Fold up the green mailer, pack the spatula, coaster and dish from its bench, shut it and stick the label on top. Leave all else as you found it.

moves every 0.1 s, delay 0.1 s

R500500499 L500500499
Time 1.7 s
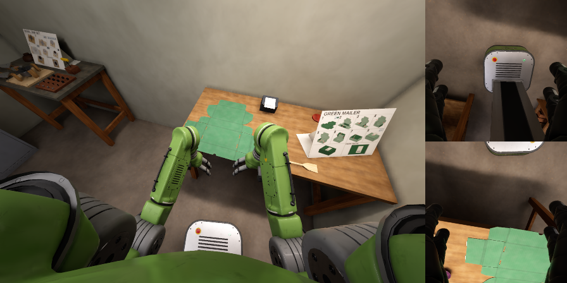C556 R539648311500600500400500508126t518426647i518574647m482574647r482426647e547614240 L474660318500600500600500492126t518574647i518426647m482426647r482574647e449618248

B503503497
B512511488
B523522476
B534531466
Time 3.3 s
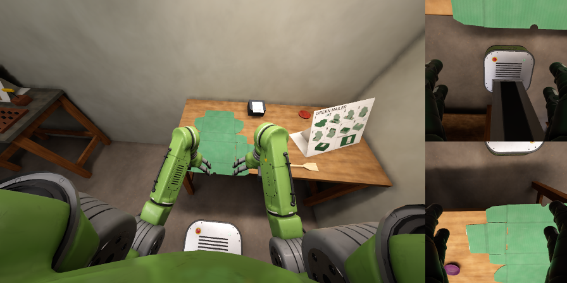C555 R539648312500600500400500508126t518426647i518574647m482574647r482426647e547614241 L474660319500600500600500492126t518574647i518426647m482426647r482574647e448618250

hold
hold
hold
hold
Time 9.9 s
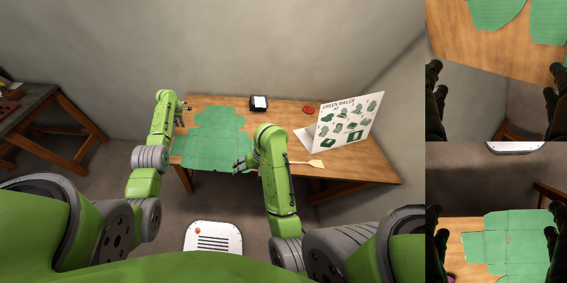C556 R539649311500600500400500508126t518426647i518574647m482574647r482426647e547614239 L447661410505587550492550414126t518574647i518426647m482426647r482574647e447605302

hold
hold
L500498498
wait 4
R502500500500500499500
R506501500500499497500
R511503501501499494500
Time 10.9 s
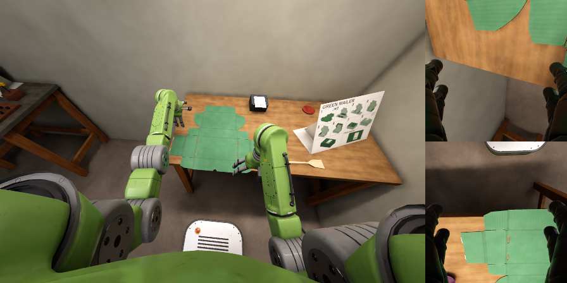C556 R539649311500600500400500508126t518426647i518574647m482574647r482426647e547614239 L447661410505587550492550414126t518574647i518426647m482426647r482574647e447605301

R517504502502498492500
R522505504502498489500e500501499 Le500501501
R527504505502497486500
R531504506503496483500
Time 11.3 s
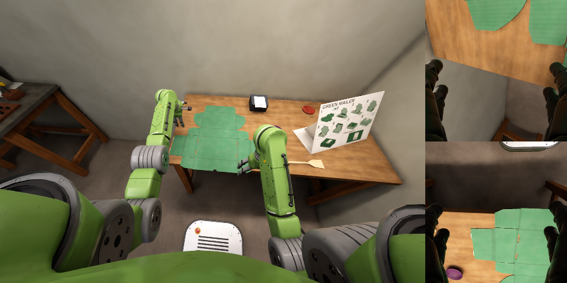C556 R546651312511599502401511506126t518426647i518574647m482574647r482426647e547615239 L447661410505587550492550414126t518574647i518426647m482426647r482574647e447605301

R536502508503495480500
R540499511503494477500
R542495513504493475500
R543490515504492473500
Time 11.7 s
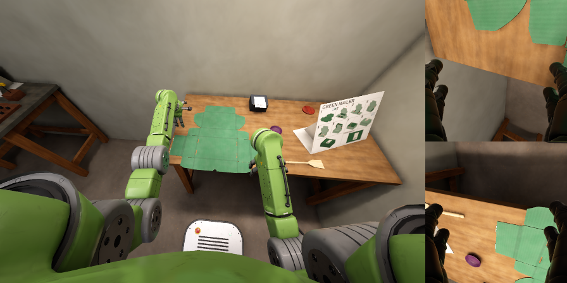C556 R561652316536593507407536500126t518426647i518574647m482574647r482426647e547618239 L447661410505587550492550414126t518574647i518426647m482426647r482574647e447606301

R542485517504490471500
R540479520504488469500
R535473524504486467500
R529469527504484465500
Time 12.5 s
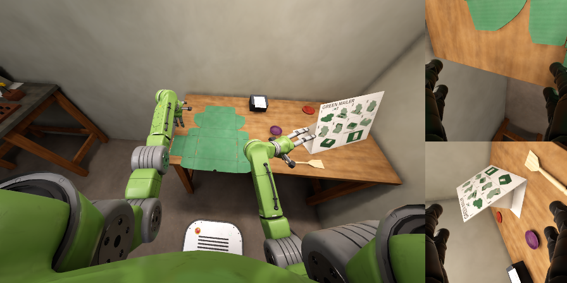C556 R589631338586532539472595483126t518426647i518574647m482574647r482426647e547627238 L447661410505587550492550414126t518574647i518426647m482426647r482574647e447606301

R471466541498473463500
R459472543496472462500
R450479543494471462500
R442486543492471462500
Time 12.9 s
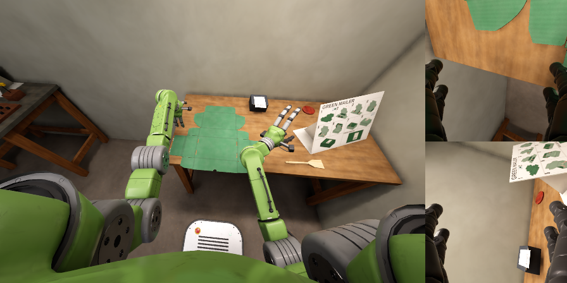C556 R578616355573492568529594480126t518426647i518574647m482574647r482426647e548630237 L447661410505587550492550414126t518574647i518426647m482426647r482574647e447606301

R439493542490472461500
R438499541489474460500
R441506540488476458500
R446512540487479457500
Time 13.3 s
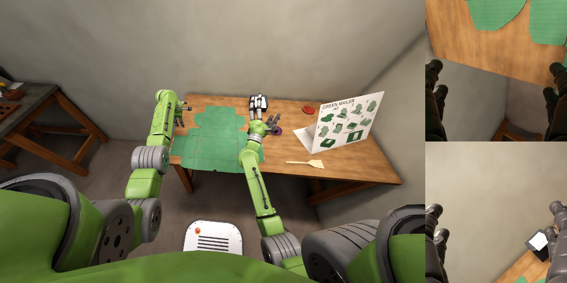C556 R553612374533473591579561489126t518426647i518574647m482574647r482426647e547632241 L447661410505587550492550414126t518574647i518426647m482426647r482574647e447606301

R455518538486481457500
R463522536485483457500
R473528533484484457500e500491531
R483531529484485458500e501494531
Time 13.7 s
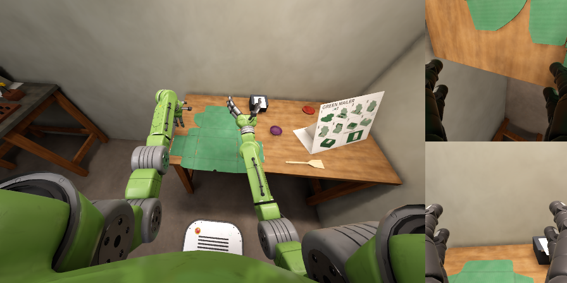C556 R533619390494484598600504507126t518426647i518574647m482574647r482426647e546630251 L447661410505587550492550414126t518574647i518426647m482426647r482574647e447606301

R495537525483487459500e502495531 Le500497502
R503536520483488461500e503492531
R511537515482490463500e504490529
R519536510482491465500e505490528
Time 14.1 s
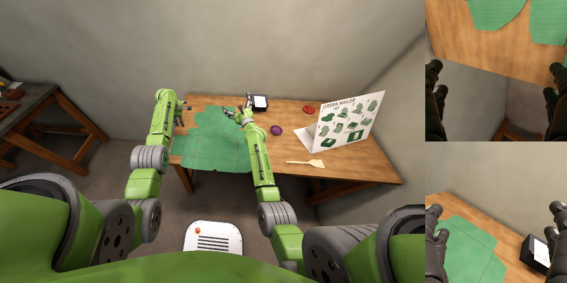C556 R528633401475514596584454529126t518426647i518574647m482574647r482426647e546627263 L447660410505587550492550414126t518574647i518426647m482426647r482574647e447604301

R525532506482492468500e505489527
R530528502482492471500e506489526
R533524499482493473500e506490524 Le500499502
R534520496483494476500e506489522
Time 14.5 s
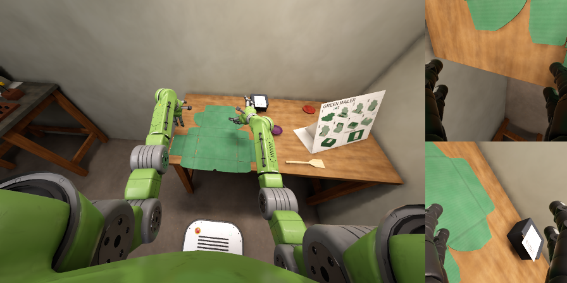C556 R537648404479548585551431551126t518426647i518574647m482574647r482426647e548623273 L447660410505587550492550414126t518574647i518426647m482426647r482574647e447604301

R534516494484496478500e505489519
R533512493486496481500e505490518
R531509492487497483500e505492516 Le500499502
R528505492488497486500e504491513
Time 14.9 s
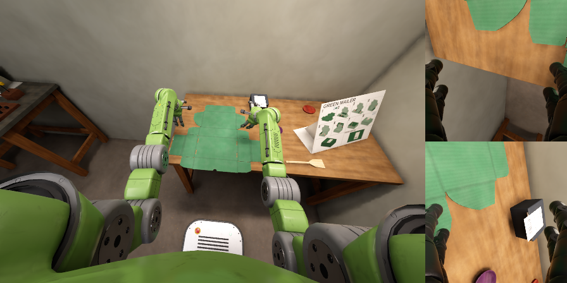C556 R550655402490568573527432568126t518426647i518574647m482574647r482426647e551619280 L447659410505587550492550414126t518574647i518426647m482426647r482574647e447604301

R523504491489498488500e504492511
R519502492492499491500e503494510
R514501494494499493500e502496508
R510500496496499496500
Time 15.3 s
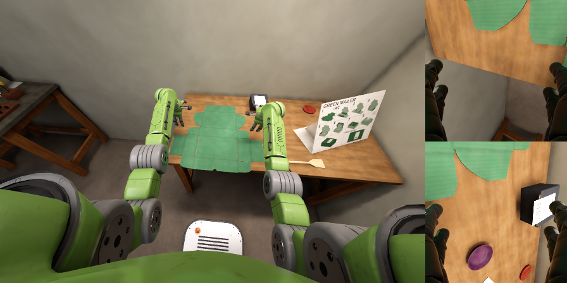C556 R562658399502580560511440579126t518426647i518574647m482574647r482426647e552616284 L447659410505587550492550414126t518574647i518426647m482426647r482574647e447604301

R505499498498500498500
hold
hold
hold
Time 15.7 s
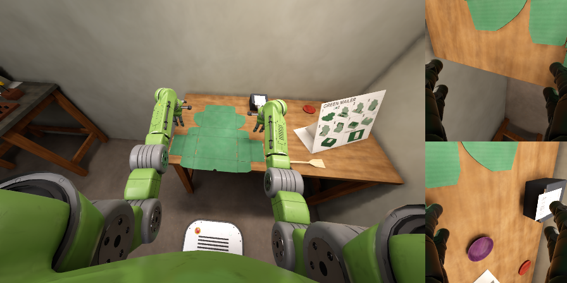C556 R565658398505582557508443582126t518426647i518574647m482574647r482426647e553615286 L447659410505587550492550414126t518574647i518426647m482426647r482574647e447603301

hold
R499499498
R499498498
hold
hold
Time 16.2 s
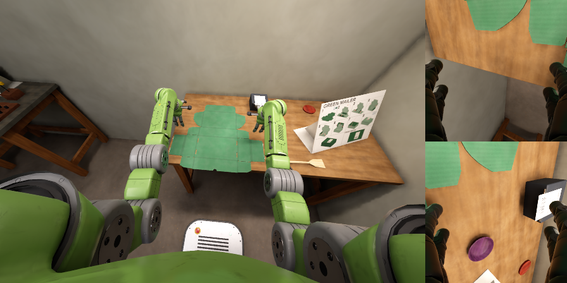C556 R564658398505582557508443582126t518426647i518574647m482574647r482426647e552615285 L447659410505587550492550414126t518574647i518426647m482426647r482574647e447603301

hold
R501512501 L500512500500499500500
R502525503500499500500 L499525502
R503533504 L499532503
R503530505 L498530503
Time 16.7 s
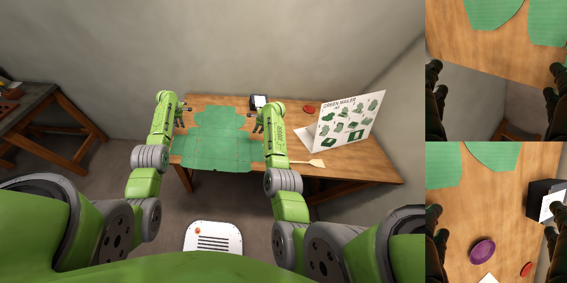C556 R565663399505582557507443582126t518426647i518574647m482574647r482426647e553616286 L447664410504587549492550414126t518574647i518426647m482426647r482574647e447605302

R501525501 L499525500501499500500
R500519498 L500518498
R499515496 L500514497
R499514497 L500514497
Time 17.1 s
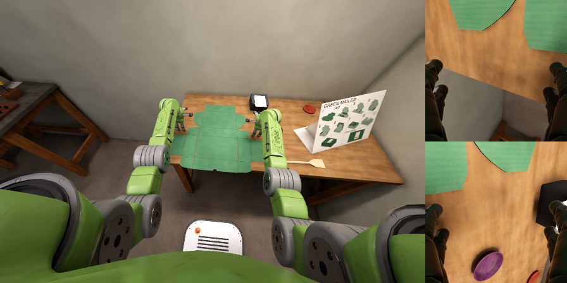C556 R565674400505582557507443582126t518426647i518574647m482574647r482426647e553619287 L447675411504587550493550414126t518574647i518426647m482426647r482574647e447608303

R499509498 L500509498
R499506496499500500500 L501505495499500500500
R497508481493500500500 L500507480493500500500
R495512465486500501500 L499510463488500501500
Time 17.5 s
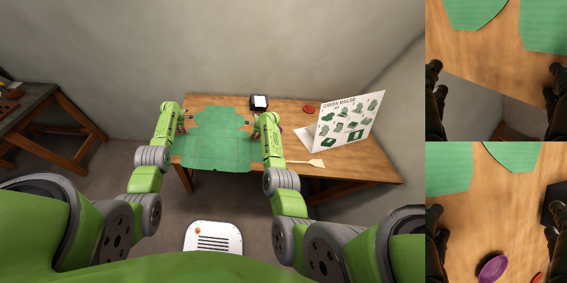C556 R565677400505582557507443582126t518428647i518574647m482574647r482428647e553619288 L447678411504587550493550414126t518572647i518426647m482426647r482573647e447609304

R495513458483500501500t500496499r500496499 L498511457486500501500t500503499r500503499
R496513461484500502500t500494498r500495498 L498511461487501501500
R497512468486500501500t500493498r500494498 L498510468489501501500t500505498r500504498
R499511475488500501500t500493497r500495498 L498509475491500501500
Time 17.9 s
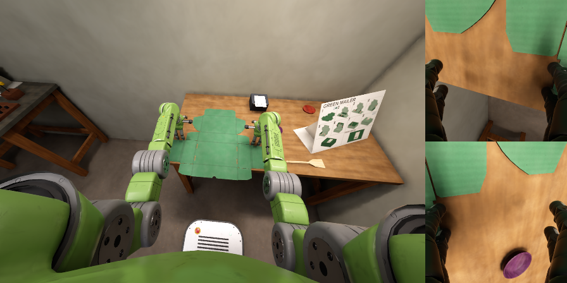C556 R563680386503592539508460592126t518429648i518574647m482574647r482428648e552618284 L446681397503594534492535406126t518572647i518426647m482426647r482572647e447609299

R499508485 L499507485494500500500
Rt500494497r500499499 Lt500504499r500501500
Rr500501500
Lr500499501
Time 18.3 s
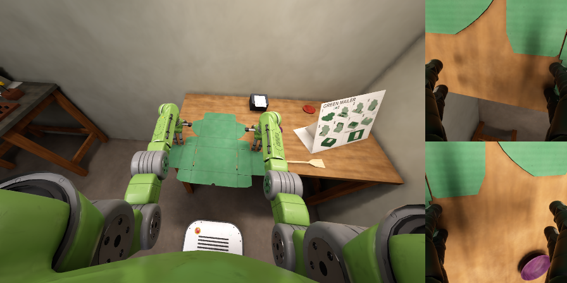C556 R563682380502596529508471595126t518425646i518574647m482574647r482425646e553617284 L446682390503597526492526404126t518574647i518426647m482426647r482575646e447608298

R500503497t500499500
Rt500501501
Rt500503501 Lt500501499
R500501498500500500500t500506501i500497500m500497500r500503500 L501501498501502501500t500500499
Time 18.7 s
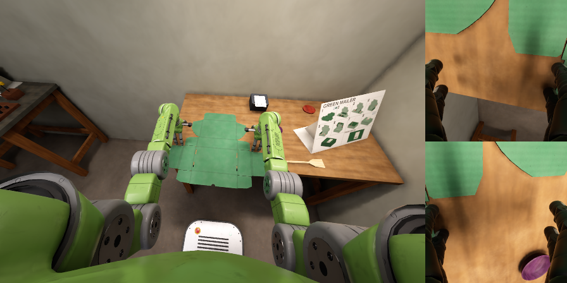C556 R563682379503596529508471595126t518423645i518574647m482574647r482426646e553617285 L446683390503597525492525404126t518576646i518426647m482426647r482574647e447608298

R500495499t500510504i500489504m500489504r500512504 L505495498500508501500
R501487499t500518506i500476506m500476506r500525506 L509488499499516502500t500499500
R501482499t500528505i500460504m500460504r500541504 L512482500498520502500t500499501
R499482496i500466502m500466502r500534502 L513482497498520503500t500498501
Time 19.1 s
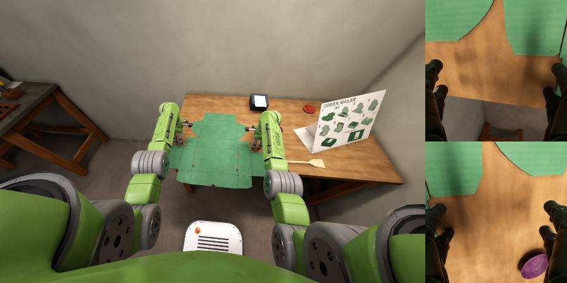C556 R563680379503596528508472596114t518433649i518564650m482564650r482437650e552616284 L448681390504597524481524405126t518576645i518426647m482426647r482574647e447607298

R495484492500500499500t500489495i500516494m500516494r500484494 L515485494498520503500
R492487486t500484495i500526495m500526495r500474495 L517490489498520503500
R488492479t500497497i500505495m500505495r500494495 L520495484497520503500
R484495474t500504499i500505498m500505498r500496498 L522499480497520503500
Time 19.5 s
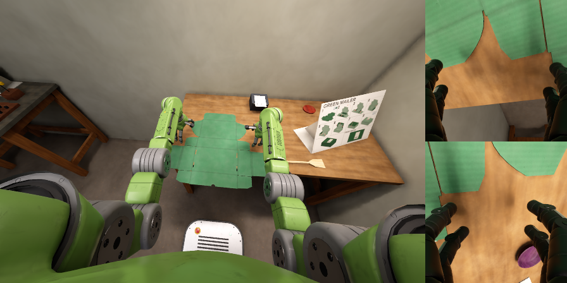C556 R561674376504596529508471595100t518439649i518555650m482555650r482446649e551616281 L454675388506598520453520414126t518574646i518426647m482426647r482574647e449605298

R482496472499501500500t500501499i500504498m500504498r500496499 L523501478498519502500
R481497471t500499499i500506499m500506499r500494499 L524502477498519502500
R481497471 L524502477497520503500
R482498470499500499500t500504499r500502499 L524502477497520503500
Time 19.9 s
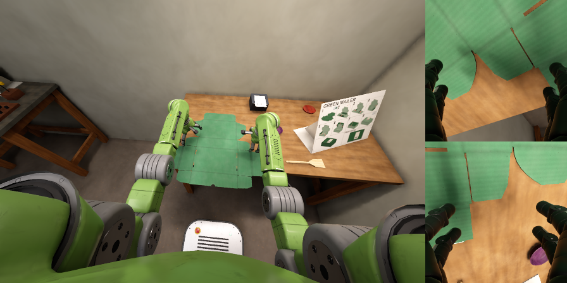C556 R556672367504596529509471595100t518442647i518558647m482558647r482443647e549618270 L462675381507599516433516427126t518574646i518426647m482426647r482574647e453606293

R482497471t500505500i500498500m500498500r500502500 L524502478497520502500
R482497471t500510500i500489501m500489501r500511501 L524502478497520502500
R481497471t500503500i500496500m500496500r500504500 L524501478497520503500
R481498471i500497500m500497500r500504500 L524501477498519503500
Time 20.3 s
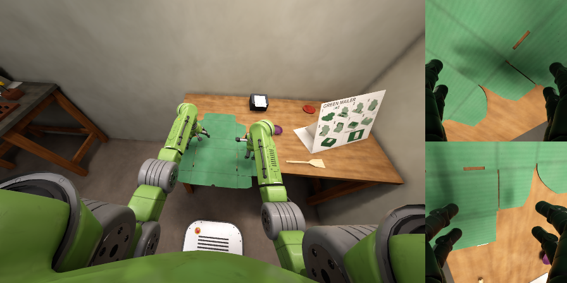C556 R547671354505596528508471595091t518448647i518555647m482555647r482446647e547619259 L473676371506599509413510452126t518574646i518426647m482426647r482574647e456607289

R481498470t500499500i500498499m500498499r500501500 L524501477498519503500
R482498470499500500500r500504500 L524502477497520503500
R482498471t500503500i500496500m500496500 L524502478497520503500
R482499471500501499500t500504500i500495500m500495500r500504500 L524502477497520502500
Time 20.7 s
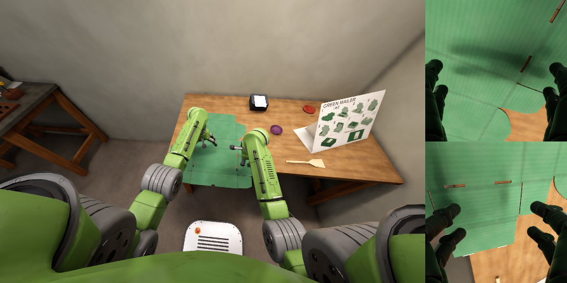C556 R539670342505596528508472596085t518449647i518550647m482550647r482451647e546619248 L483677362503600505402504478126t518574646i518426647m482426647r482574647e460608284

R483500470501500499500t500504500i500495500m500495500r500504500 L524502477497519502500
R484503470503500500500t500503500i500496500m500496500r500505500 L521503479498517502500
R485505469504500501500t500503500i500495500m500495500 L513510487499511501500
R485508468505500501500t500506500i500495500m500495500r500505500 L505517495
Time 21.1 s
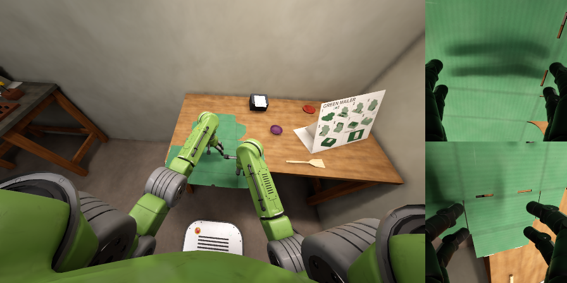C556 R532670330506595530509469595075t518453647i518545647m482545647r482455647e548618237 L493678353500600501400500505126t518574646i518426647m482426647r482574647e463609281

R486510469506499500500t500503500i500495500m500495500r500505500 L500521499
R487512469507499500500t500504500i500495500m500495500r500505500 L499521500500500500500
R487512468508499500500t500505500i500495500m500495500r500505500e513499482 L499521500e500520501
R487512467508500501500i500495500m500495500r500505500 L500519499
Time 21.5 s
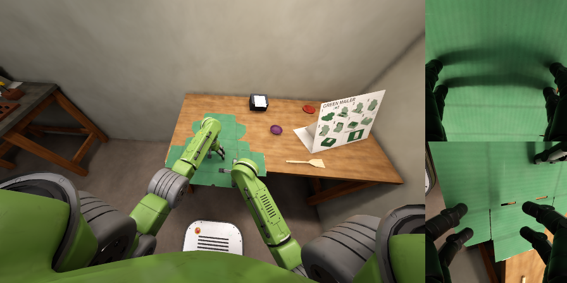C556 R527674318506592538508461592066t518458647i518539647m482539647r482461647e555618223 L494686352500600500400500509126t518574646i518426647m482426647r482574647e464612282

R488513468509499501500t500505500i500495500m500495500r500505500 L499516497
R489513472508499501500t500505500
R493508486t500505499i500493499m500493499r500507499 Lt500498501
Rt500511498i500484496m500484496r500517496 Lr500497500
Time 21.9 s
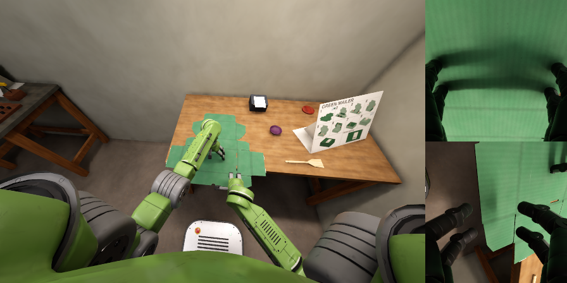C555 R522680306505587549508450587054t518464647i518534647m482534647r482466647e568622217 L495688354500600501400500509126t518575646i518426646m482426647r482576646e464617284

Rt500501500i500501500m500501500r500499500e501525499 Lt500498502r500497501
Ri500505501m500505501e501524499 Lt500497502
Lr500497502
R500500502 Lr500496501
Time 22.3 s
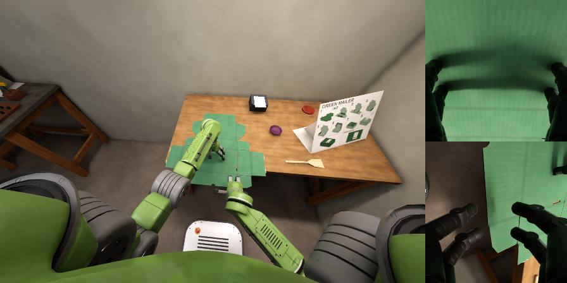C555 R521680304505586550508450586045t518469646i518529646m482529646r482471646e569622216 L495688354500600501400500509126t519575646i518426646m482426647r482576646e464617284

R500501503r500499500 Lt499497501r500496501
R500502504
Lt499496501r500496502
hold
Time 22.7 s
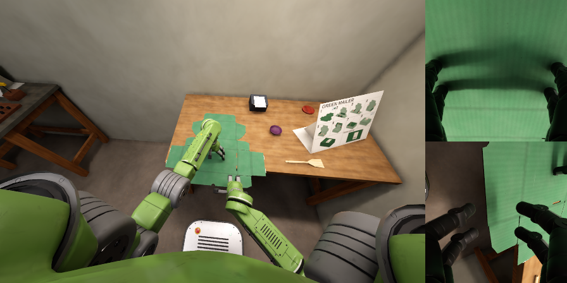C555 R521680305505587550508450586049t518467646i518533647m482533647r482467647e569622216 L494688354500600501400500509126t519575646i518426646m482426647r482575646e464617284

hold
R498512506 L499517498t499496502i500501501r500495502
R496523510
R497525515499500500500 Lt499495502
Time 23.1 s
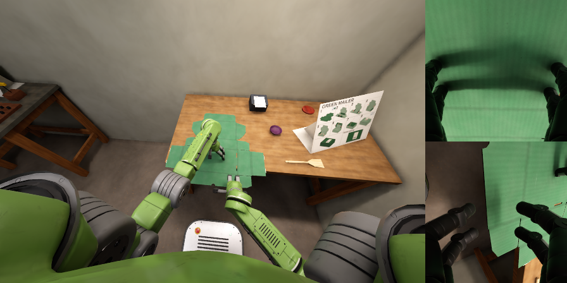C555 R521684306505587550508450586049t518467646i518533647m482533647r482467647e568623217 L494688354500600501400500509126t519575646i518426646m482426646r482575646e464617284

R498518520498500501500
R500509523496500502500 Lr500495502
R501499523495499502500 Lt499495502
R502486520493499503500
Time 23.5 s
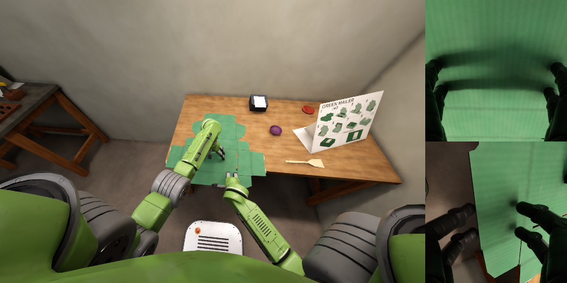C555 R520690312504588548508452587049t518467647i518533647m482533647r482467647e562627221 L494688354500600501400500509126t519575646i518425647m482426646r482575646e464617284

R502478516490499504500t500501500
R502473518487499506500t500503500i500498500m500498500r500502500
R502474522485499507500t500511498i500489498m500489498r500512498 Li500502501
R502477527483499507500t500522495i500476493m500476493r500526493 Lt499494503
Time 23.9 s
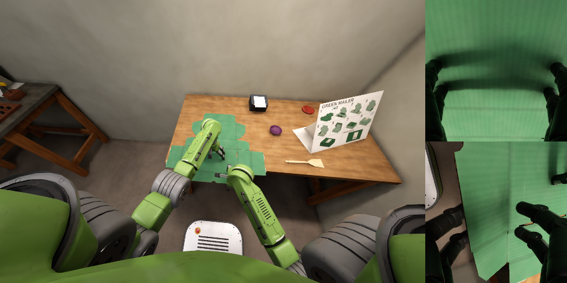C555 R521682319497594533509467594055t518461647i518532647m482532647r482466647e554626227 L494688354500600501400500509126t519575646i518425646m482426646r482574646e464617284

R502482530483499507500t500532491i500465486m500465486r500538486
R503488533483499507500 Lt499494502r500495502
R504493535484499507500t500506498i500492497m500492497r500515495 Lm500501501
R504497535485500505500t500491503i500509505m500509505r500496502 Li500503501
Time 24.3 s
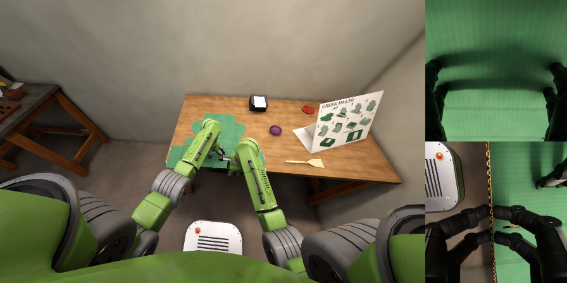C555 R522676328487599509509492599000t518487641i518502637m482503637r482488642e546623245 L495688354500600501400500508126t519574647i518425646m482426646r482574647e464616284

R503501534487500504500t500493503i500508505r500494503 Lr500495502
R502508531489500502500t500494502i500508504m500508504r500496501
R502512528490500501500t500497501i500505502m500505502r500500499
R501509518494500501500t500498500i500504501m500504501r500502499
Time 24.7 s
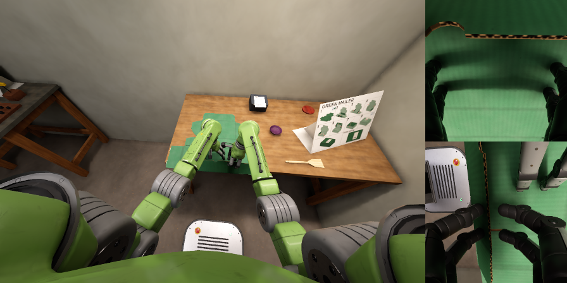C555 R523678340482598491509510599017t518478644i518511642m482511642r482475646e544618267 L495688354500600501400500508126t519574646i518425646m482425647r482574647e464617284

R500503506t500497500i500504500m500504500r500503498 Li500504502
R500496488503501501500t500496500i500505500m500505500r500504498 Li500505502
R501491473505501501500t500496500
R508496467499501505500t500498500i500503500 Lm500502500
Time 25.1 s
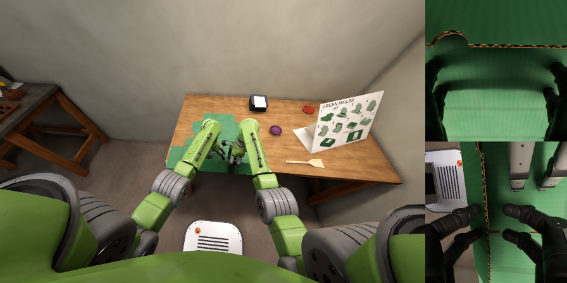C555 R523678339481598490510512599027t518474644i518516642m482516642r482474645e544617271 L495688354500600501400500508126t519574646i518425646m482425647r482574647e464616283

R516505468492501509500t500501500 Lt498494502
R526509474492501512500t500502500 Li500505502
R534509479497502513500t500502500 Li500506502m500503501
R538508482501502513500t500502500r500499501
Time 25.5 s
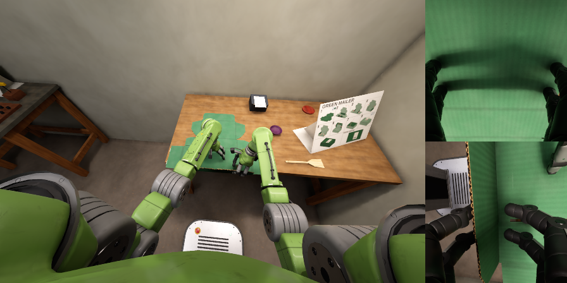C555 R531679327468594485509519598029t518473645i518518642m482518642r482475644e547617260 L495688354500600501400500508126t519574646i518425646m482425646r482574647e464616284

R538508484502502512500 Li500506503
R535507492502502511500t500499501i500505502m500505502r500498501 Lt498493503
R530506501502502510500t500497501i500509503m500509503r500496501 Lm500503502
R521504516501501506500t500496501i500510503m500510503r500496501 Li500507503
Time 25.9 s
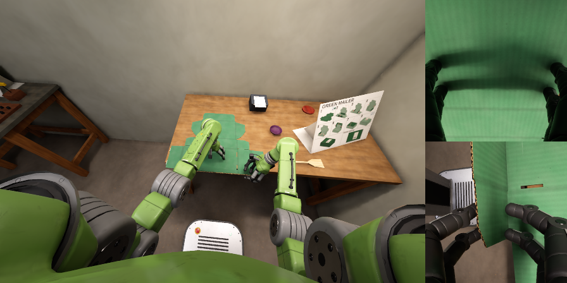C555 R545681322452587490509517598031t518474645i518520643m482520643r482474645e552619256 L495688354500600501400500508126t518574646i518425646m482426646r482574647e464616284

R510502527t500496501i500508502m500508502r500496501
R500501533500500500500
R493500532501500500500t500499501i500503501m500503501 Li500507502
R485500528
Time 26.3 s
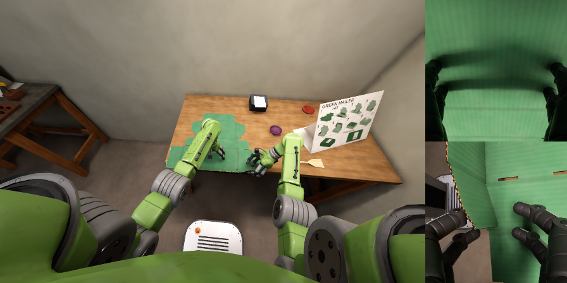C555 R549682332448585490509517598045t518468646i518529646m482529646r482470646e556618265 L494688354500600501400500508126t518575647i518425647m482426647r482574647e464616284

R478501523501501500500t500501500m500502500r500499500
R473501516501501500500i500501500m500501500 Lt498492503
R470501511m500501500r500498500
R468502505501501500500
